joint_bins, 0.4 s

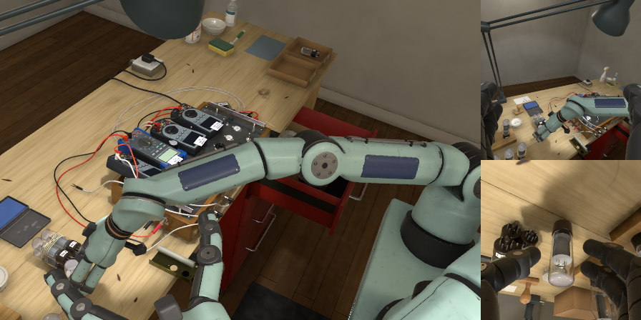R joints -36 89 7 31 -52 54 -77, 748 320 86, 45 23 -86, -44 90 1, 52, tips 0 -37 177, 15 37 178, -15 37 178. L joints 2 2 -60 96 32 115 -49, 460 515 546, 77 -62 -13, -58 -78 24, 152, tips 0 92 177, 15 -91 178, -15 -91 178. Torso joints 518. Camera 257 818 1017, 24 -72 -65, -89 -43 14

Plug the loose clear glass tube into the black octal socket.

128 135 129 116 129 132 122 75 128 130 128 128 127 128 128 127 128 128 128 128 128 128 128 128 255 128 128 128 128 128 128 128 128 128 128
